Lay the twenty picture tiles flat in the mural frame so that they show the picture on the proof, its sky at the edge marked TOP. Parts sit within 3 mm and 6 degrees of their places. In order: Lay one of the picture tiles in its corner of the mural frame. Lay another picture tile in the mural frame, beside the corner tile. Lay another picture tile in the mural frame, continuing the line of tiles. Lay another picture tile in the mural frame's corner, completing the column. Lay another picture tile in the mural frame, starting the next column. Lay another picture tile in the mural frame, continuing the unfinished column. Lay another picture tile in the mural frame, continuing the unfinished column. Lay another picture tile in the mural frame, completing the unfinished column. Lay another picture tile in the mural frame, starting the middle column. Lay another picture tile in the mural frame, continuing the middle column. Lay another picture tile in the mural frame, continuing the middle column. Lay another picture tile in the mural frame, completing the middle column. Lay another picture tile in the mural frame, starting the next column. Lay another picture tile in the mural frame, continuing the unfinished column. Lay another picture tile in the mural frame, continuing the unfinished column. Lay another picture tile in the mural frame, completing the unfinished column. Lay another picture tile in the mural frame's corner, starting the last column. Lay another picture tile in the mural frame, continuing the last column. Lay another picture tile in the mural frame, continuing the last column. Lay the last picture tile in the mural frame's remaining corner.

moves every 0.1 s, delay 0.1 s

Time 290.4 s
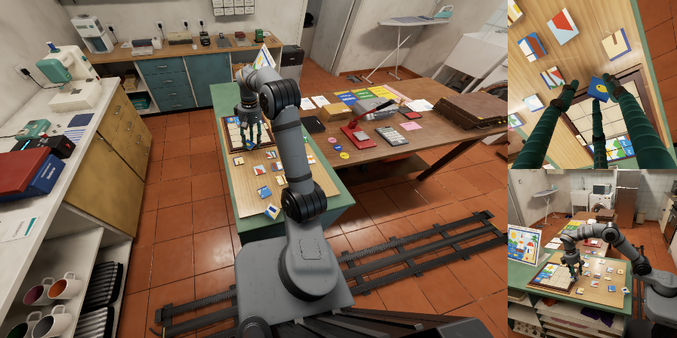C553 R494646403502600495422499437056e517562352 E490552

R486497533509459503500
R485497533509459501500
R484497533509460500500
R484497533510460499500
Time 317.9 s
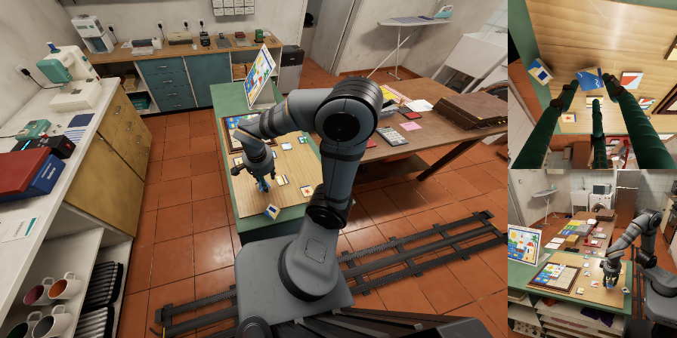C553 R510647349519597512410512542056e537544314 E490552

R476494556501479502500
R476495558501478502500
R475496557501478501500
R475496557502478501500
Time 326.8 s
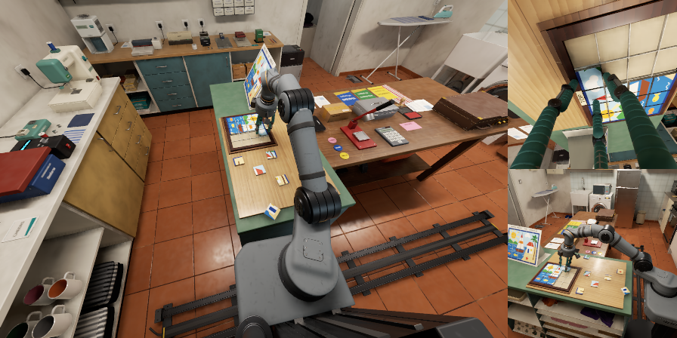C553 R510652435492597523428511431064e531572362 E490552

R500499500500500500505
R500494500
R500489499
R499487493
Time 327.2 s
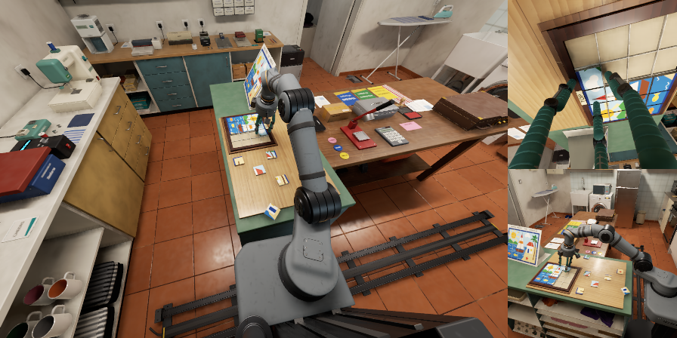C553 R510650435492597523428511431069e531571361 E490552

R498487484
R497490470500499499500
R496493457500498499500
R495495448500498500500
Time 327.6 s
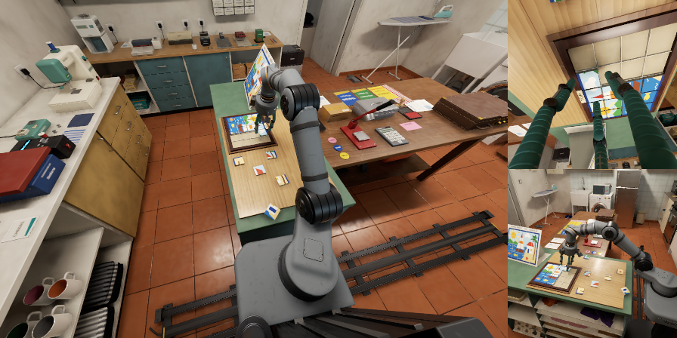C553 R509646426493597523429511431069e533561351 E490552

R495497443499498500500
R494500441
R494501442499498500500
R494503442
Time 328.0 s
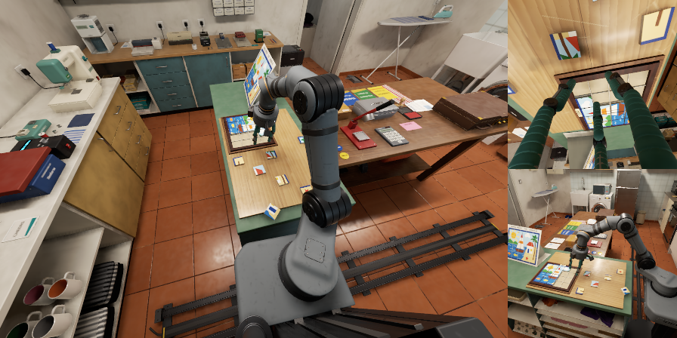C553 R506644402492597524431512429069e537549332 E490552

R495505442498498499500
R495507448498498499500
R496508456
R497511468498499500500
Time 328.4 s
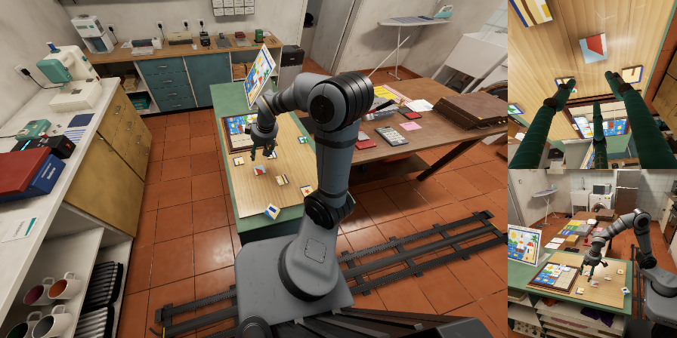C553 R505646379492597524433513427069e541544318 E490552

R498512480
R498508491
hold
hold
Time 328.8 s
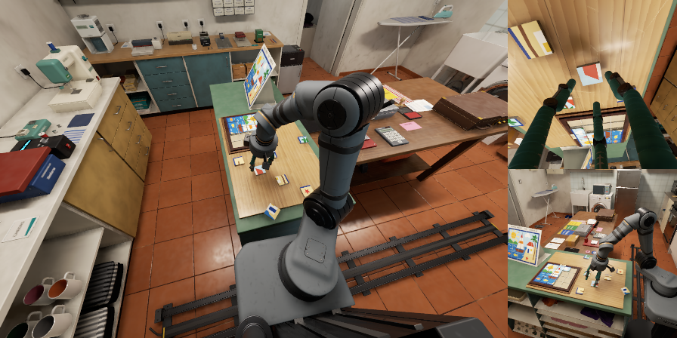C553 R504650371492597523433512427069e541543317 E490552

hold
R500507501
R500512501e499505507
R500511500
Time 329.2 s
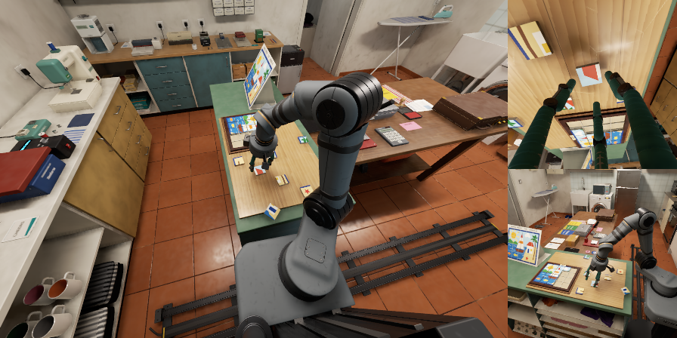C553 R504652371492597522433512426069e540544318 E490552

R501506500500500500482
R500503500
hold
hold
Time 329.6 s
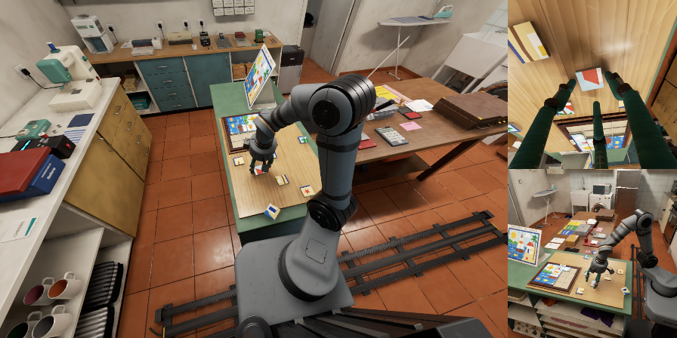C553 R504655371493597523433512427061e540545319 E490552

hold
hold
R500499500
R500493500
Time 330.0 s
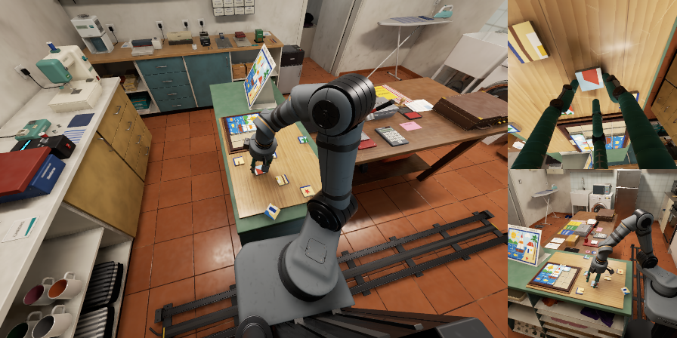C553 R504654371493597523433512427056e540545319 E490552

R500486501
R499484507
R498485517500501500500
R496488536
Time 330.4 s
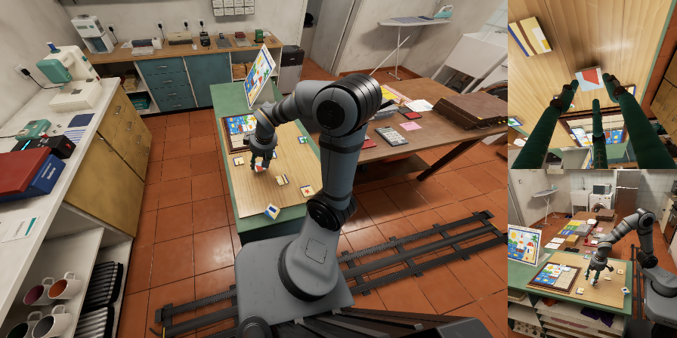C553 R504648375492597523433512427056e541544319 E490552

R495491551500502500500
R494493562
R493494567502502500500
R493496570502503500500
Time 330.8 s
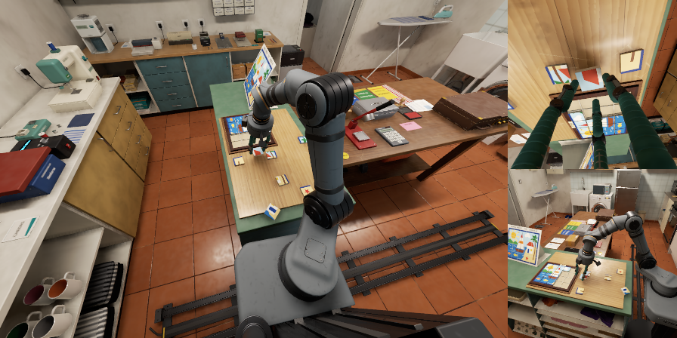C553 R501645399493597521431510428056e534551335 E490552

R493498569502503500500
R494501563502502500500
R495503554
R496507538503501500500
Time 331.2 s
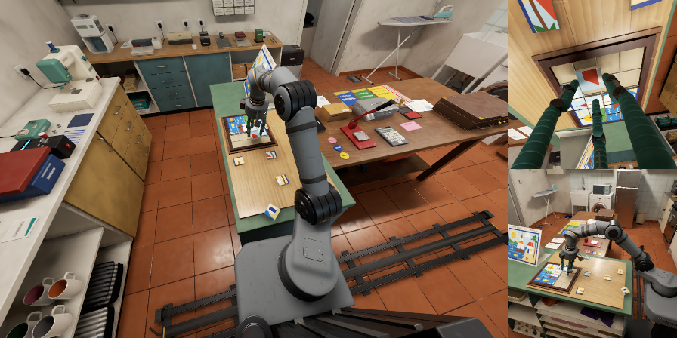C553 R498645426493598521429510430056e525565355 E490552

R497510524502501500500
R499506511
R500501504
R500499500
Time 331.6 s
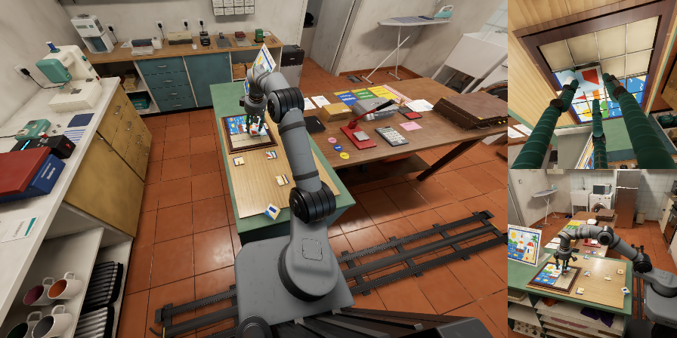C553 R497648432493597523429511431056e523570360 E490552

hold
hold
R500503500
R500507500
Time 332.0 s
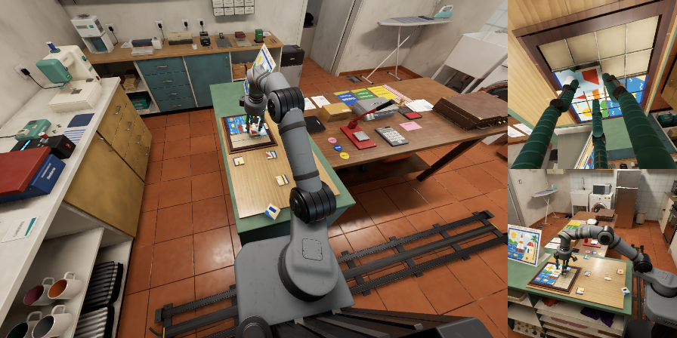C553 R497648432493597523429511431056e523570360 E490552

R500508500
R500506500500500499510
R500503499499500500508
R499501499500500500500
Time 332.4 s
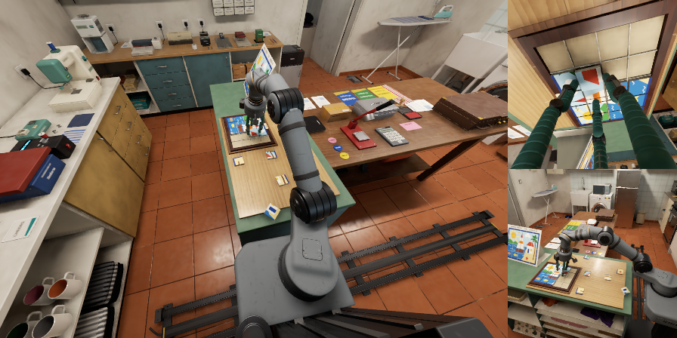C553 R497651432493597522429511431062e523571360 E490552

hold
R500499500500500500505
R500494500
R500490499
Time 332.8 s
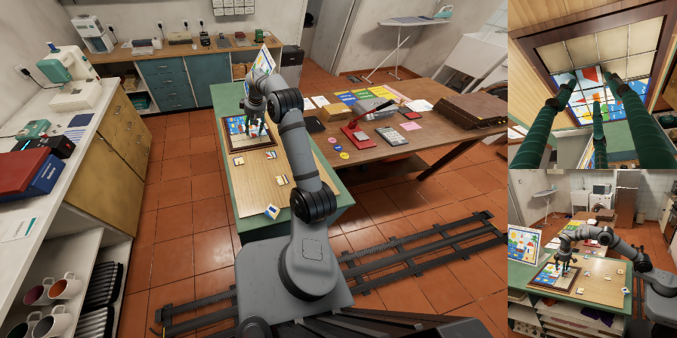C553 R497650432493597522428511431069e523571360 E490552

R502489492500498499500
R504490483500495499500
R507493468499490498500
R509495453499485498500
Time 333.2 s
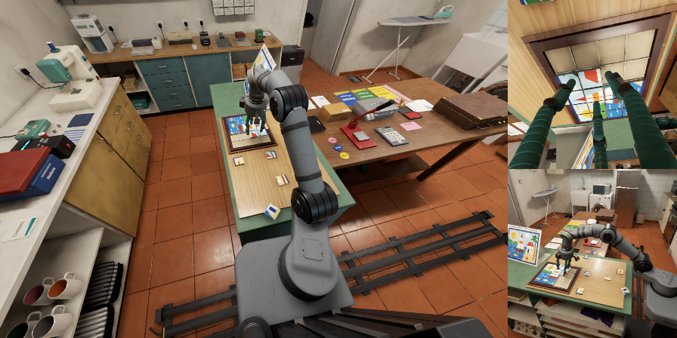C553 R499646424493597522434512426070e526564354 E490552

R511497442499481497500
R513498436499479497500
R513500435498479497500
R513501435498479497500
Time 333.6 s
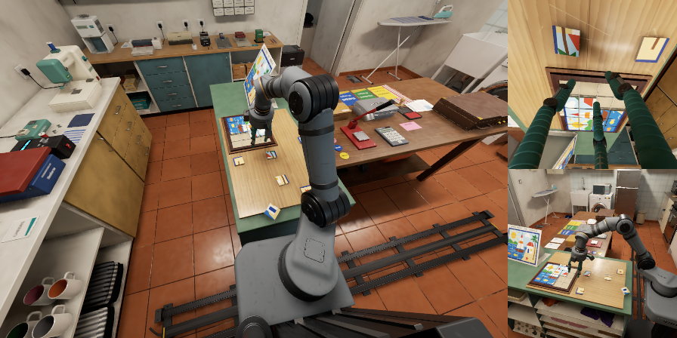C553 R504645399491597520460515410070e536551335 E490552

R512501435498479497500
R512502435498479497500
R512503435498479497500
R513504436498479497500
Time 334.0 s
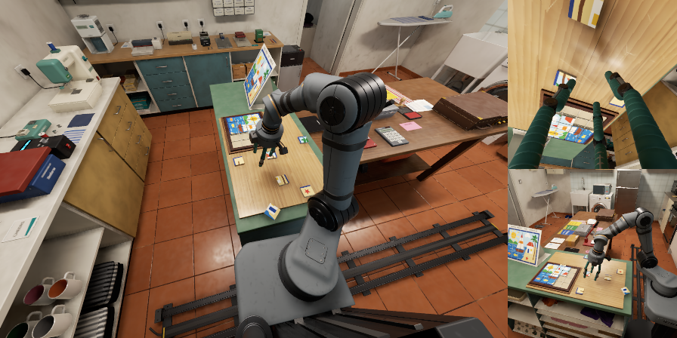C553 R510646371489598518490517402070e547543315 E490552

R513504436498479497500
R512505436498479497500
R512505436498479498500
R512505437498479498500
